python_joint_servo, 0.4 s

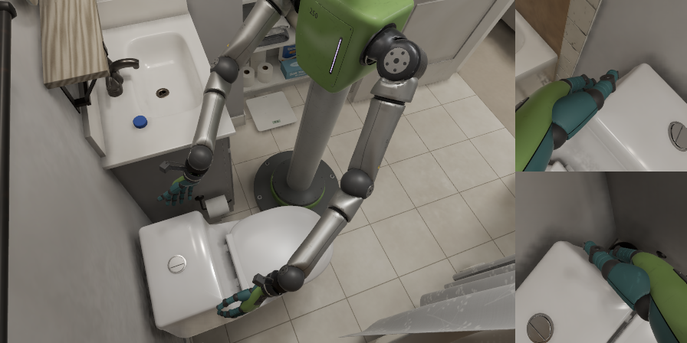R joints 55 -2 -62 51 23 -69 153, 705 51 374, 50 57 -65, 11 -79 -60, 17, tips 69 88 87, 30 116 117, 6 124 124, -19 116 118, -42 99 103. L joints 36 24 -6 44 60 -46 33, 717 349 335, 30 -77 -56, -75 -56 35, 18, tips 69 -87 86, 30 -116 117, 6 -124 124, -19 -116 119, -43 -99 102. Camera 759 494 1364, -31 -36 -88, -79 61 3
right.servo_j([0.952, -0.033, -1.075, 0.898, 0.402, -1.209, 2.677])
right.gripper.move(0.017)
right.move_thumb(0.069, 0.088, 0.087)
right.move_index(0.030, 0.116, 0.117)
right.move_middle(0.006, 0.124, 0.124)
right.move_ring(-0.019, 0.116, 0.118)
right.move_little(-0.042, 0.099, 0.103)
left.servo_j([0.634, 0.417, -0.103, 0.777, 1.042, -0.795, 0.579])
left.gripper.move(0.018)
left.move_thumb(0.069, -0.087, 0.086)
left.move_index(0.030, -0.116, 0.117)
left.move_middle(0.006, -0.124, 0.124)
left.move_ring(-0.019, -0.116, 0.119)
left.move_little(-0.043, -0.099, 0.102)

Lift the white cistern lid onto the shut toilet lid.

right.servo_j([0.898, -0.019, -1.066, 0.900, 0.390, -1.132, 2.704])
right.move_thumb(0.068, 0.088, 0.086)
right.move_ring(-0.019, 0.117, 0.118)
right.move_little(-0.042, 0.099, 0.102)
left.servo_j([0.634, 0.416, -0.104, 0.775, 1.039, -0.792, 0.580])
left.gripper.move(0.017)
left.move_index(0.030, -0.115, 0.118)
left.move_ring(-0.019, -0.117, 0.119)
left.move_little(-0.043, -0.098, 0.102)
